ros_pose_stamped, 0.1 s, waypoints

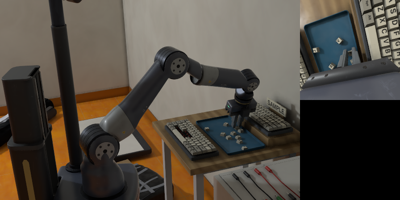R 568 330 25, -13 32 -94, 94 34 -1, 15. Camera 300 -1347 816, -4 93 -37, 100 2 -6
pose: {position: {x: 0.5683, y: 0.3302, z: 0.0248}, orientation: {x: -0.566, y: -0.806, z: -0.096, w: 0.145}}
gripper: {position: 0.0147}

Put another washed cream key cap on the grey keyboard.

pose: {position: {x: 0.5685, y: 0.3304, z: 0.0397}, orientation: {x: -0.564, y: -0.807, z: -0.097, w: 0.145}}
gripper: {position: 0.0124}
